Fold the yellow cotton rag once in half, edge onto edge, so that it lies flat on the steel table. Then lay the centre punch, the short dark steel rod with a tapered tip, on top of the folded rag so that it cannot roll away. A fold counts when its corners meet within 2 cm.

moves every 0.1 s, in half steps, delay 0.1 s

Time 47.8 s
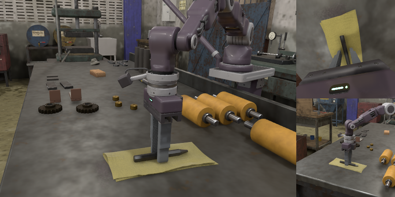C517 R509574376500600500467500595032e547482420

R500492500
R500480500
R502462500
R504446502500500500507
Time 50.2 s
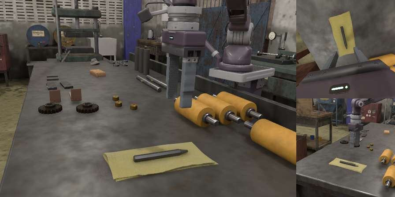C517 R519542379500600500467500595061e556459427

hold
hold
hold
hold
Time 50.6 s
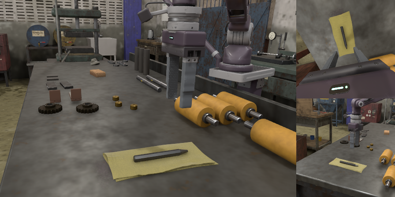C517 R519542379500600500467500595061e556459427

hold
hold
hold
hold
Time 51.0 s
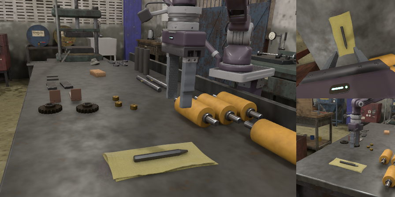C517 R519542379500600500467500595061e556459427

done
